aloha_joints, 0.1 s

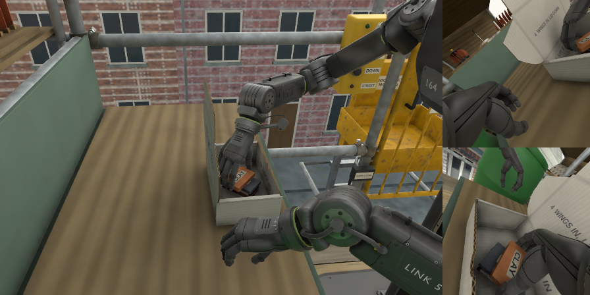R joints 33 37 -46 100 56 -59 -6, 510 -105 62, -2 6 -100, 66 75 4, 75, tips 13 -7 104, 18 80 105, 3 80 105, -10 80 102, -23 76 92. L joints 26 41 -39 110 29 -56 25, 540 151 97, 19 -8 -98, -90 38 -21, 26, tips 13 -20 104, 18 -59 105, 3 -59 105, -10 -59 102, -23 -61 91. Torso joints 761. Base. Camera 624 498 559, -9 -83 -56, -99 10 1
[0.450, 0.712, -0.684, 1.925, 0.511, -0.977, 0.435, 0.33, 0.013, -0.020, 0.104, 0.018, -0.059, 0.105, 0.003, -0.059, 0.105, -0.010, -0.059, 0.102, -0.023, -0.061, 0.091, 0.577, 0.650, -0.808, 1.750, 0.973, -1.025, -0.111, 0.93, 0.013, -0.007, 0.104, 0.018, 0.080, 0.105, 0.003, 0.080, 0.105, -0.010, 0.080, 0.102, -0.023, 0.076, 0.092, 0.761, 0.000, 0.000, 0.000]

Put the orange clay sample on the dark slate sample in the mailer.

[0.450, 0.712, -0.684, 1.925, 0.511, -0.977, 0.435, 0.32, 0.013, -0.020, 0.104, 0.018, -0.059, 0.105, 0.003, -0.058, 0.105, -0.010, -0.059, 0.102, -0.023, -0.060, 0.091, 0.576, 0.650, -0.809, 1.751, 0.972, -1.023, -0.111, 0.99, 0.012, -0.010, 0.103, 0.018, 0.083, 0.105, 0.003, 0.083, 0.105, -0.010, 0.083, 0.102, -0.023, 0.078, 0.090, 0.761, 0.000, 0.000, 0.000]
